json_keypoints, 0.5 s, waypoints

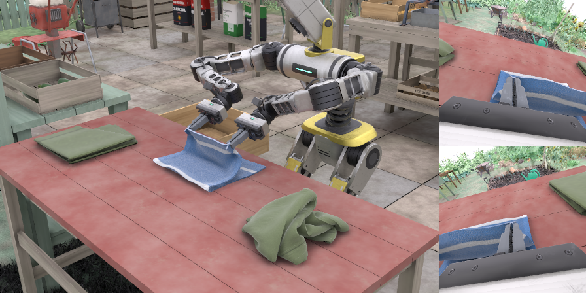R 493 -161 907, 92 4 -38, 5 -100 0, 4. L 484 47 911, 93 4 -37, 5 -100 0, 4. Base. Camera 1484 1305 1609, -55 -73 -40, -79 61 -3
{"right": {"points": [381.9, -165.8, 953.3, 492.1, -148.9, 907.3, 493.1, -172.6, 907.3]}, "left": {"points": [372.3, 41.6, 955.2, 484.1, 34.8, 910.6, 483.0, 59.0, 910.7]}, "base": [0.0, 0.0, 0.000]}

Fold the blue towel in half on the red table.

{"right": {"points": [349.1, -167.6, 917.2, 460.9, -152.6, 875.0, 461.8, -172.6, 875.1]}, "left": {"points": [339.3, 39.2, 919.6, 452.4, 32.5, 878.4, 451.3, 56.0, 878.4]}, "base": [0.3, 0.0, 0.000]}
